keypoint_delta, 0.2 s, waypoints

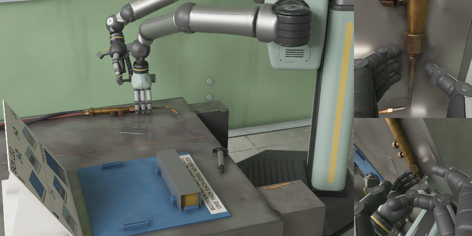R -227 758 2015, 14 74 -66, 24 62 75, 4, tips 0 -42 145, 23 36 147, 0 -21 107, -23 36 147. L -143 852 1929, 0 100 -3, -14 3 99, 35, tips 0 27 144, 23 -26 146, 0 -26 146, -23 -26 146. Base. Camera 1330, 0 42 91, 100 1 0

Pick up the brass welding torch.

R500500500498497497501503503t500499500i500500500m500499500r500500500 L500503499501500494500499504t500496500i500504500m500504500r500504500 B500500500
